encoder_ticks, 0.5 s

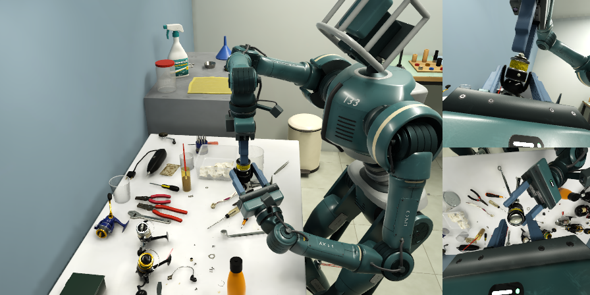R joints 108 1 -87 77 -73 98 -91, 427 69 1061, -1 -1 -100, 20 98 -1, 40. L joints 6 17 -9 108 -52 57 -79, 426 71 1009, 22 -87 45, -98 -21 6, 56. Torso joints 352. Base. Camera 691 967 1609, -19 -85 -49, -97 23 -2
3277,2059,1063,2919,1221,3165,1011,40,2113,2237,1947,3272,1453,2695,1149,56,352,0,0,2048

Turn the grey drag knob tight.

3235,2058,1112,2927,1169,3198,282,2,2112,2236,1947,3271,1454,2696,1147,46,353,0,0,2048
